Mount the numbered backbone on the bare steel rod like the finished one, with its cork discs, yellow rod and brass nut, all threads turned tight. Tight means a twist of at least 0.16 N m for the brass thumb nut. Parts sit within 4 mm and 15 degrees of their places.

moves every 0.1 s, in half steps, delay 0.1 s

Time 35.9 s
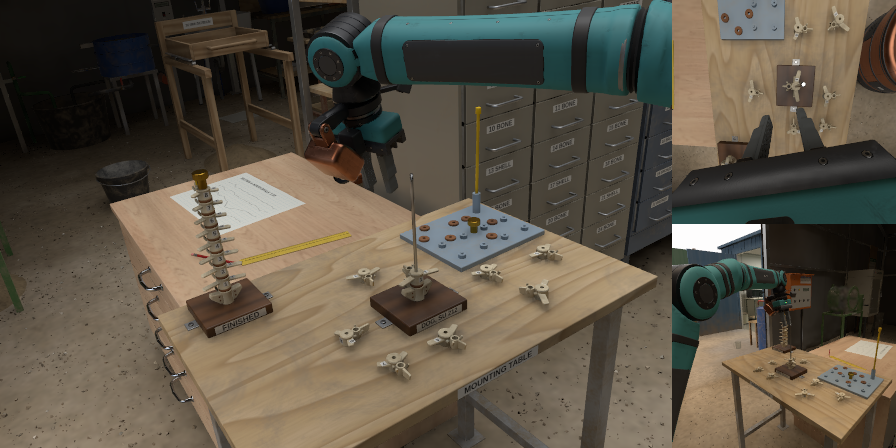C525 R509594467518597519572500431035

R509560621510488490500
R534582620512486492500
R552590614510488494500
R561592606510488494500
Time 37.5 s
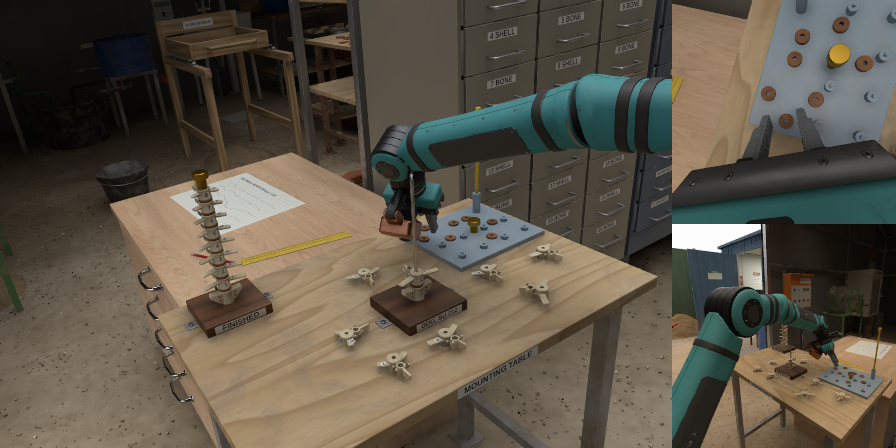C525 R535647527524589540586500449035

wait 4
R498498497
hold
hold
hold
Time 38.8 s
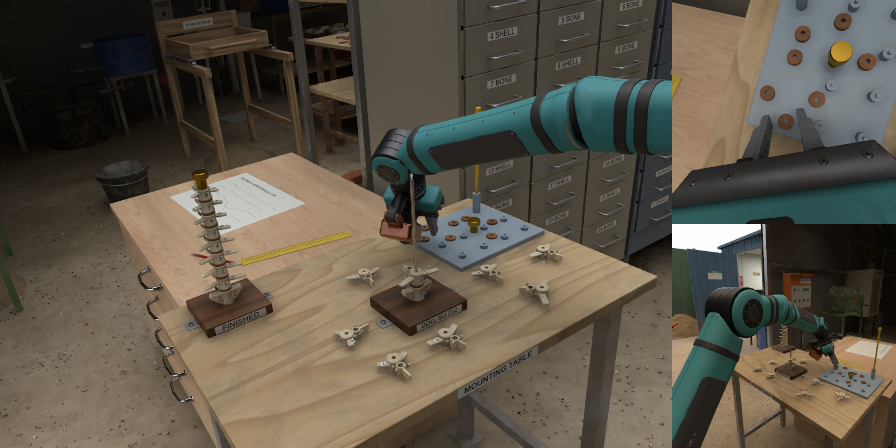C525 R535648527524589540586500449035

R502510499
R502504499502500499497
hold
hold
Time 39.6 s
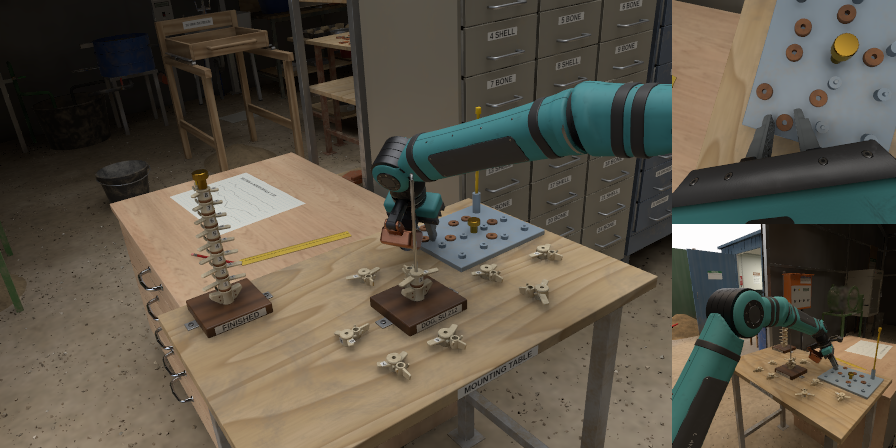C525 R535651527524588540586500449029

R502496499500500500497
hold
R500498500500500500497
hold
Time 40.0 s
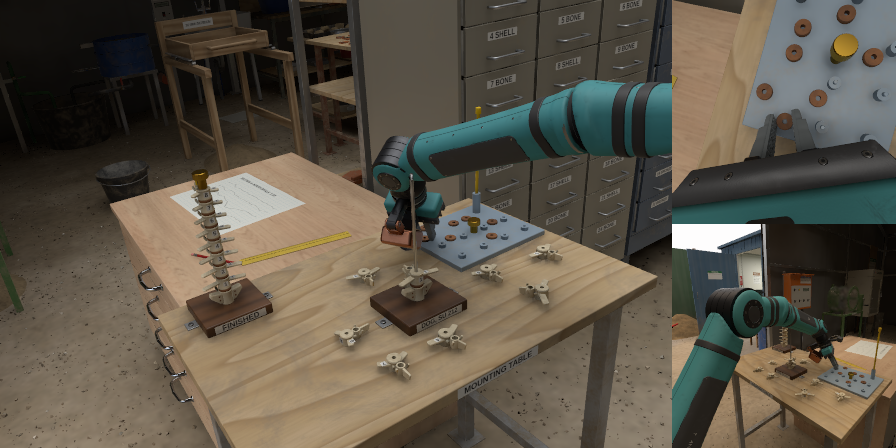C525 R535651527524588540586500449023

hold
R501494497
R499474494
R496446489498500501500
R488410477
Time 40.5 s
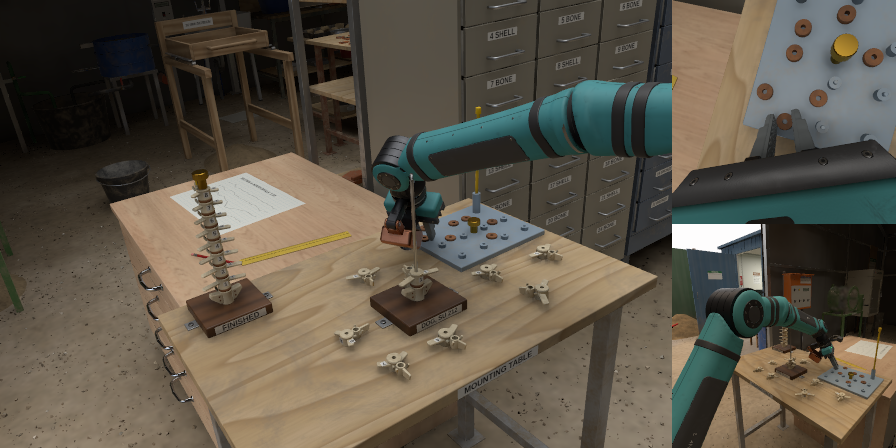C525 R535650527524588540586500449022

R481384465498498504500
R476368452498498504500
R474360441497496506500
R476362435
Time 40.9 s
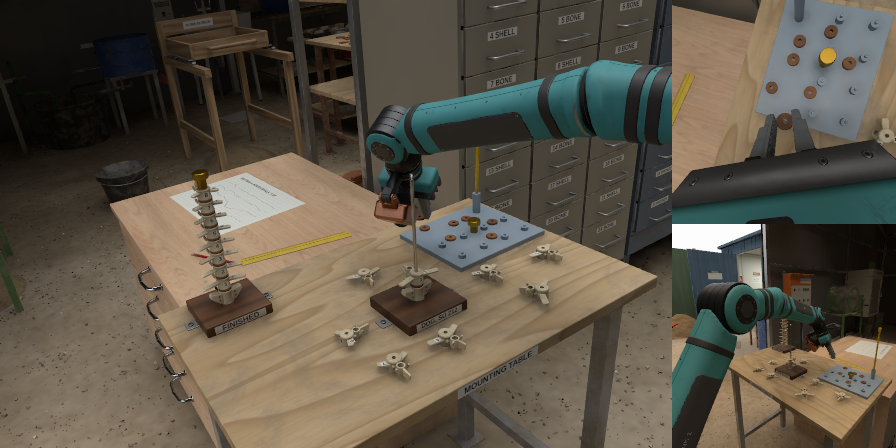C525 R532633522522589539586501450022

R476362431498496504500
R476366426498494504500
R478370420499494503500
R482384405501492502500
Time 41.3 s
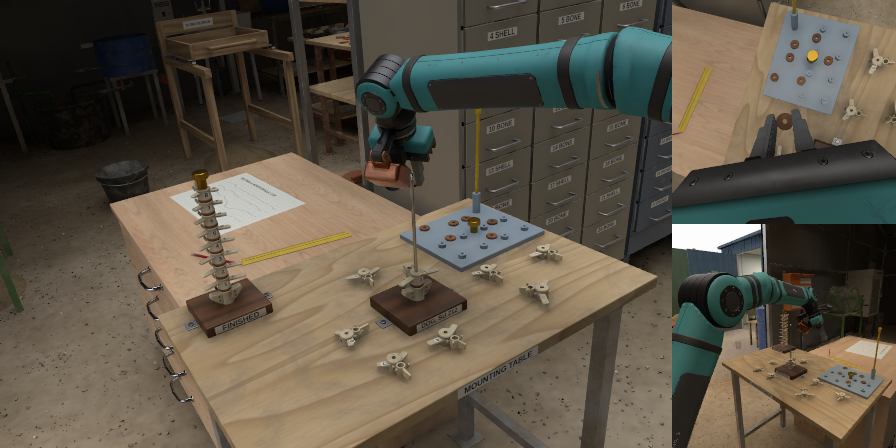C525 R528609511519590539588502452022

R486398389503490501500
R488420373504486500500
R493438365504484500500
R494458370505484497500
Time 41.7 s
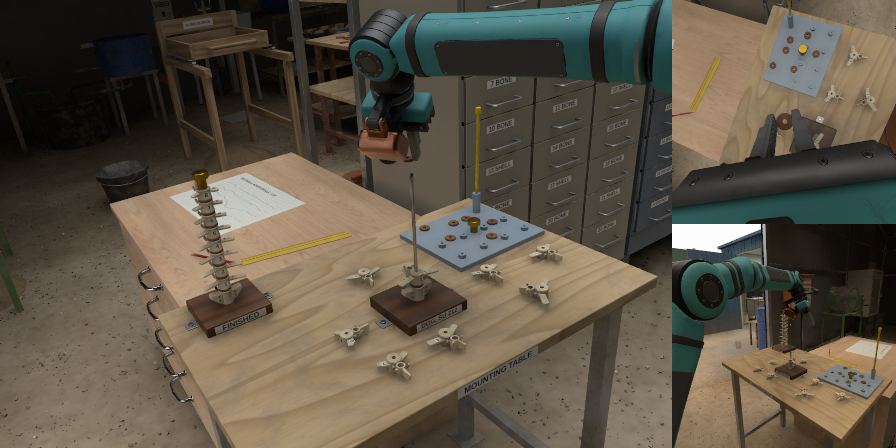C525 R525590490515590541591504458022

R496474383504486498500
R498490412504490498500
R502500439502494499500
R503502467500496500500
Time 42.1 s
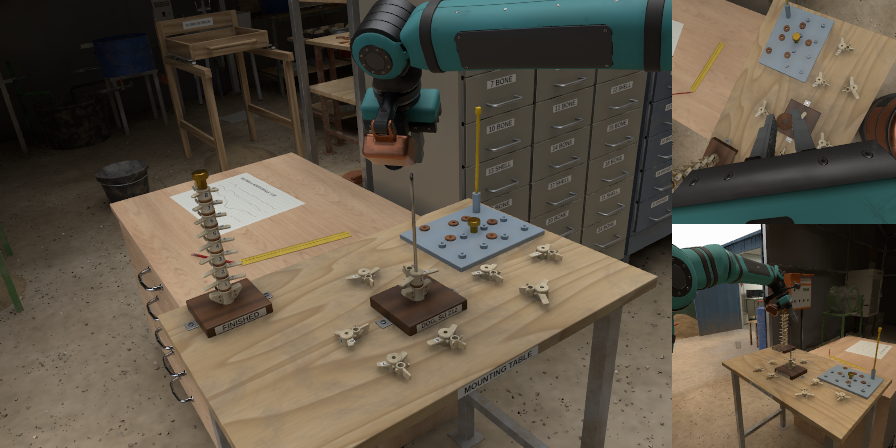C525 R524586471513588545594504466022

hold
R502498495
hold
hold
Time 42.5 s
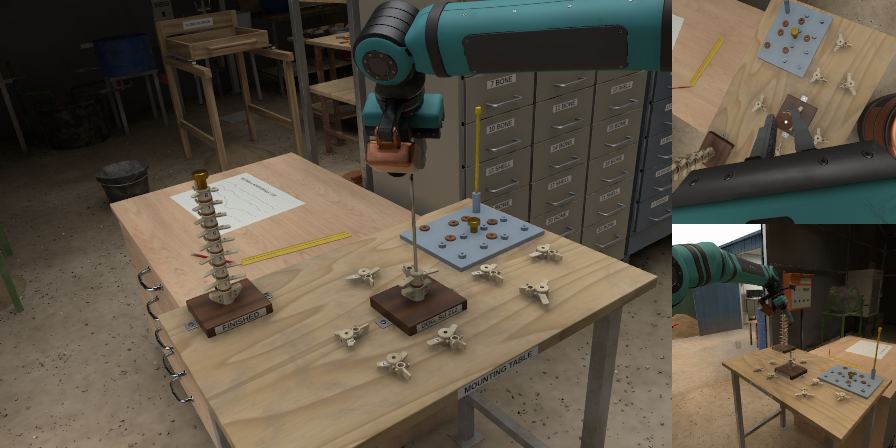C525 R524587468512588545594504467022

hold
hold
hold
R503498501
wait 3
R501502497
R501506497
R501510497
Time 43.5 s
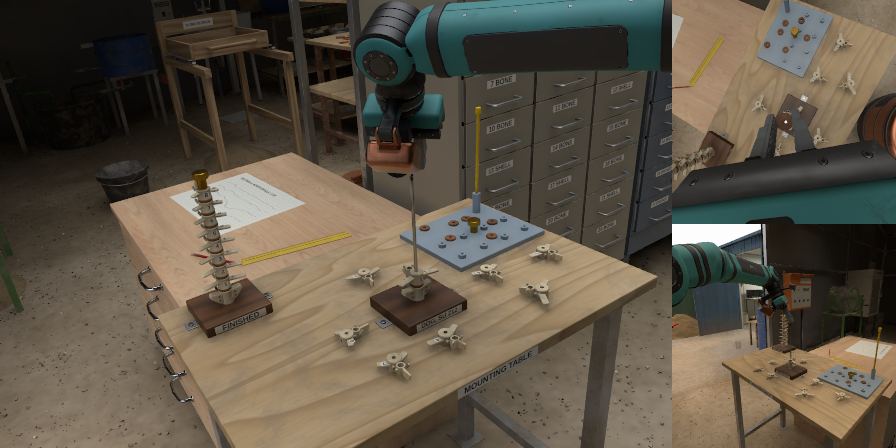C525 R524587468512588545594504467022

R501510497
R502510499
R502508499
R504506499
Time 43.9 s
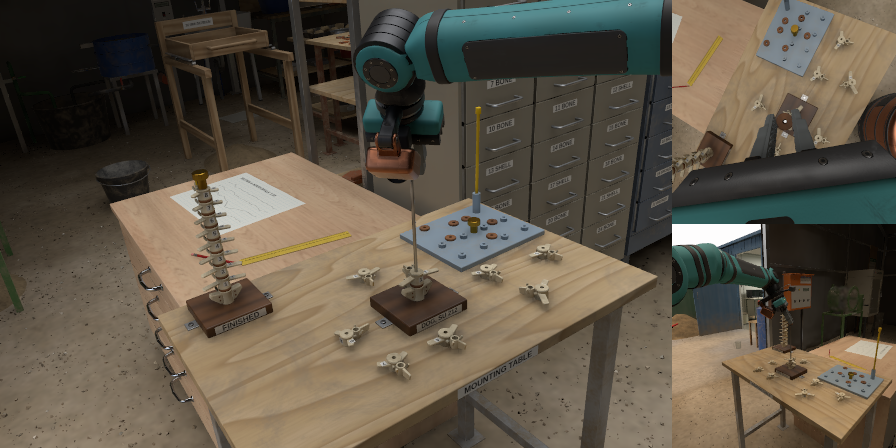C525 R524589468512588545594504467022

hold
hold
hold
hold
R502510499500500500496
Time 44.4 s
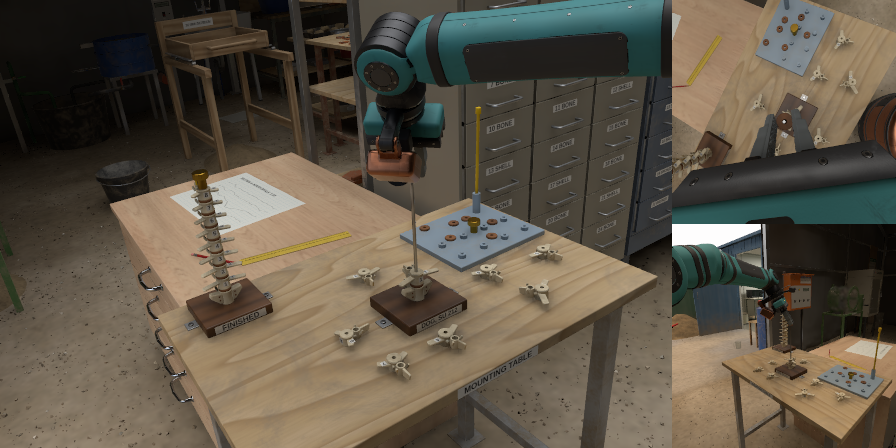C525 R524590468512588545594504467022

R502528499
R502556499
R502580499
R502602499
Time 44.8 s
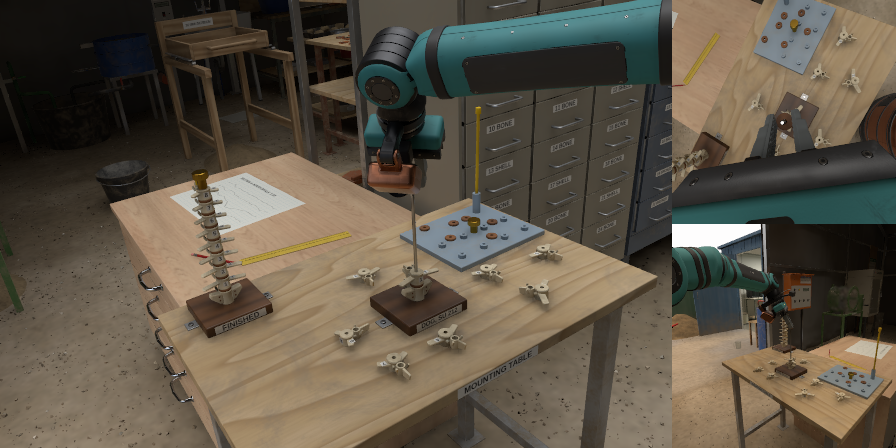C525 R524596468513588545594504467022

R502614499
R502620499
R502618499
R502608499
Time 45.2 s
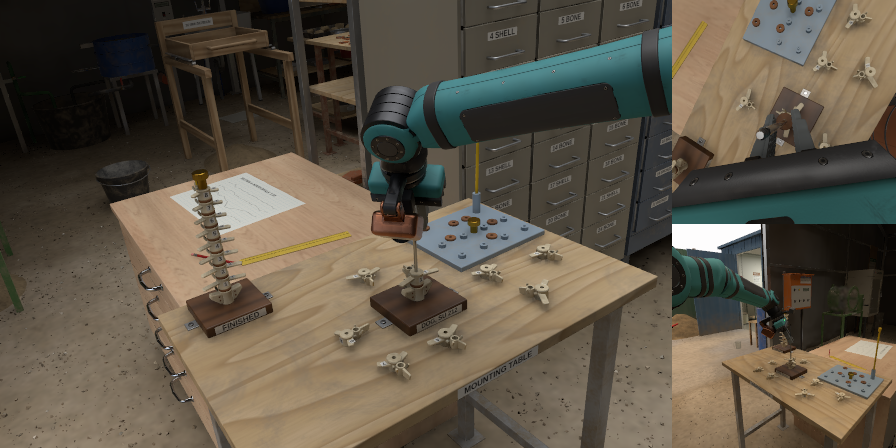C525 R524619468513588545594503467022

R502594499
R502570499
R501546497
R501524497
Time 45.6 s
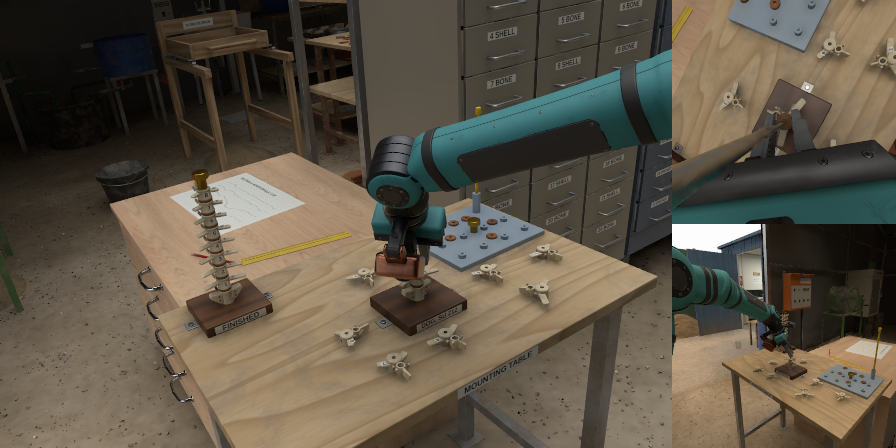C525 R524632468513588545594504467022

hold
R502500499
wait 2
R502496499500500500511
hold
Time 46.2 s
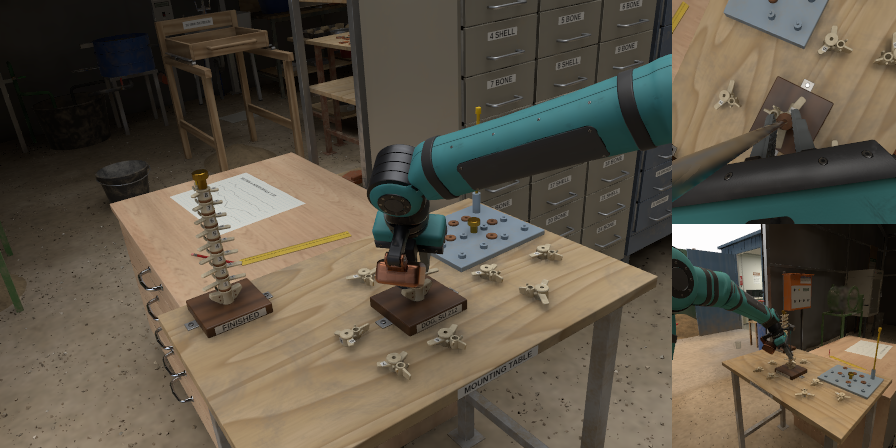C525 R524635468512588545594504467022

hold
hold
R500490494
R495474480
R498464465498498501500
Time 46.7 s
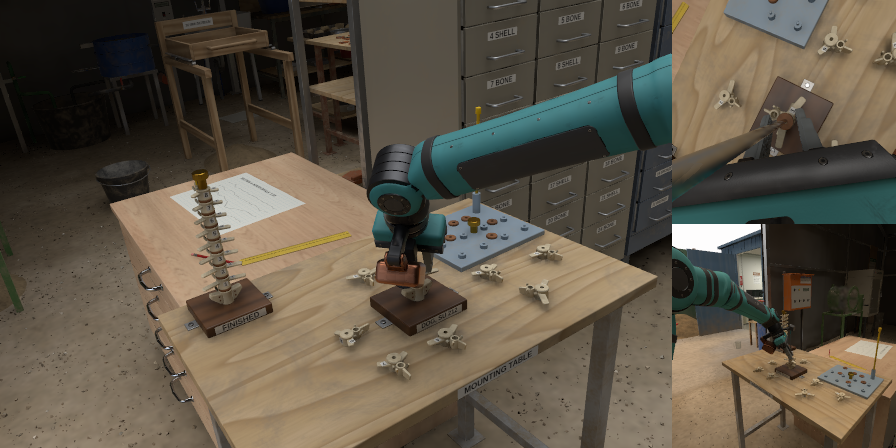C525 R524634468513588545594503467033

R512466449496494501500
R541476441491488503497
R572490438485482505500
R601502454480480504500
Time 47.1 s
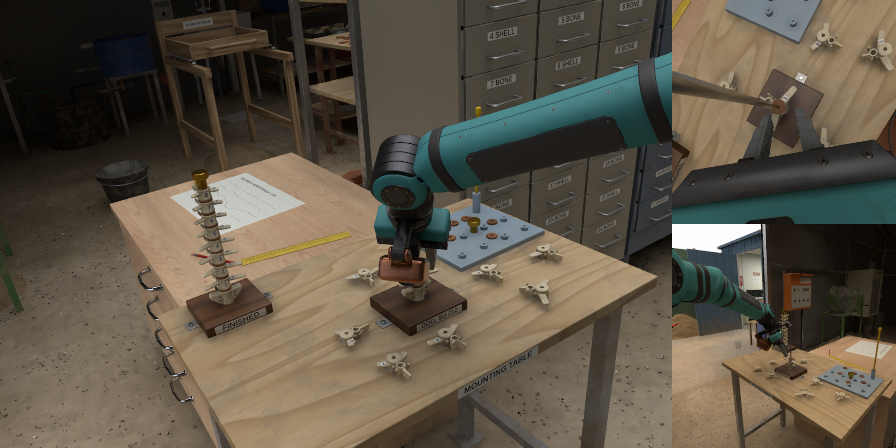C525 R527629459510590543596503471030

R619516481480480504500
R630528507484484500500
R632538522485486499500
R629546526485488497500
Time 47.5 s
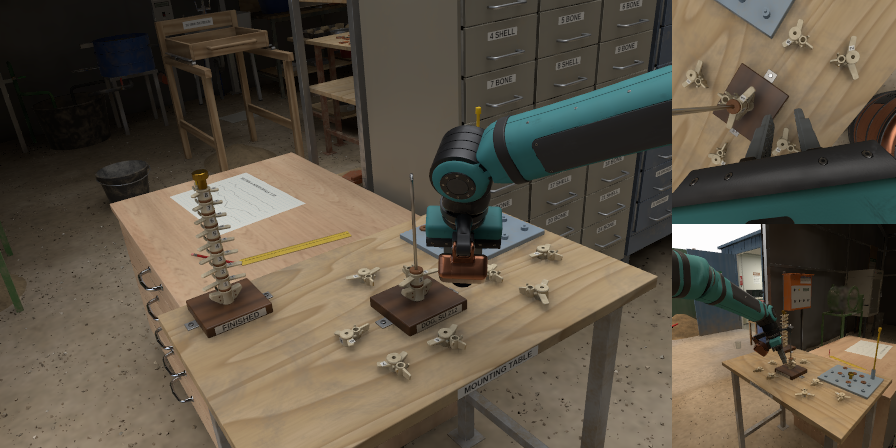C525 R544632456504594535598503481030

R628552524486488498500
R618552516488488498500
R604548510490488499500
R581540503492490499500
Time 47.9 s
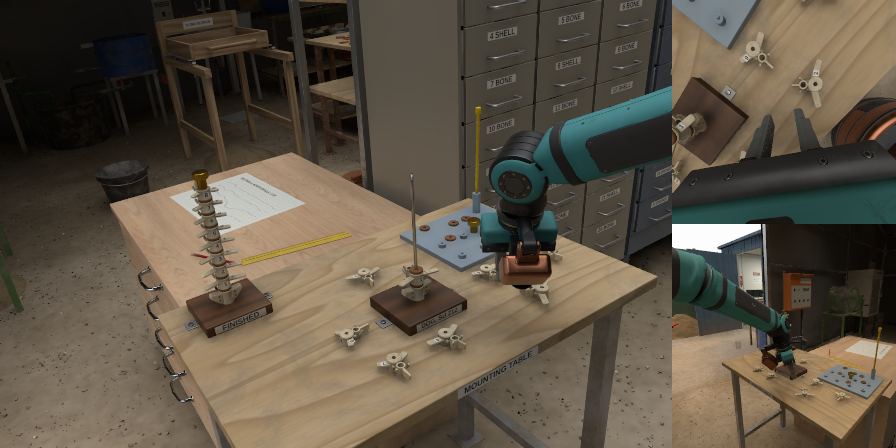C525 R566640460502596527599501489030

R558532500494494501500
R534522499496496500500
R516510499
hold
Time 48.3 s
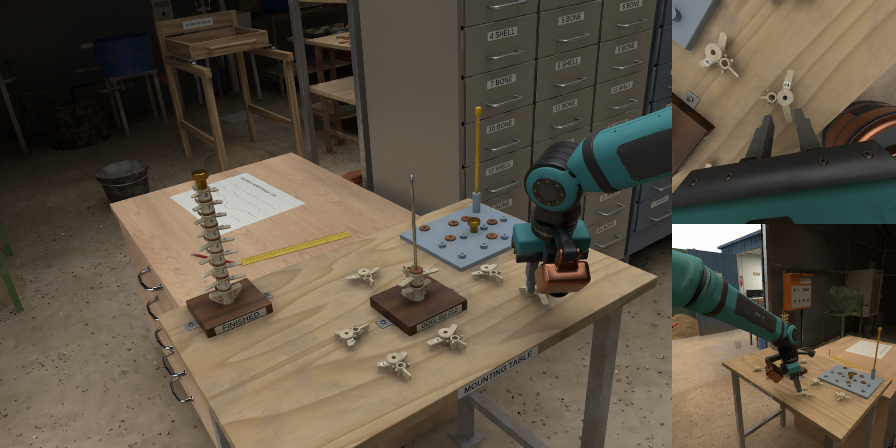C525 R577647460501597523600501493030

hold
R502498498
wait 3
R502512498
R502524498
